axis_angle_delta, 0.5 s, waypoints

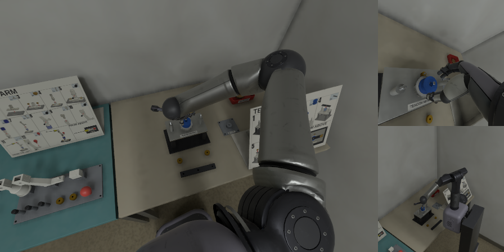R 493 -185 168, 0 0 -100, 59 -81 0, 49, tips 12 7 105, 20 69 106, 6 69 105, -8 35 49. Base. Head -24 57. Camera 115 -30 743, 49 -22 -84, -41 -91 0

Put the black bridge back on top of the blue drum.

position: -9.8 1.2 -2.9; rotation: -0.01 -0.01 1.00 24.7; gripper: 5.9; thumb: 0.0 -0.4 0.0; index: 0.0 0.6 0.0; middle: 0.0 0.6 0.0; ring: 0.0 -0.2 0.6
base: 0.0 0.0 0.0
head: 0.0 -0.1
